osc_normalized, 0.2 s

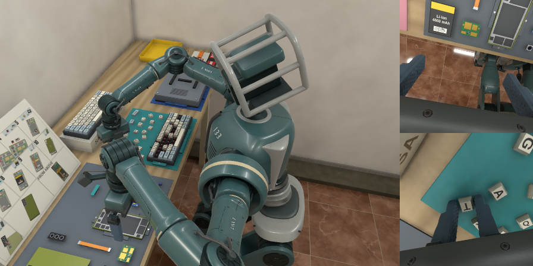R 525 -64 12, 0 0 -100, -59 -81 0, 24. L 289 344 205, 0 0 -100, 0 -100 0, 110. Base. Camera 35 795 887, 14 -76 -64, -97 -22 4

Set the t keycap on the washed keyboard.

[0.000, 0.000, -0.002, 0.000, 0.000, 0.000, 0.72, 0.000, 0.000, 0.000, 0.000, 0.000, 0.000, -1.00, 0.000, 0.000, 0.000]
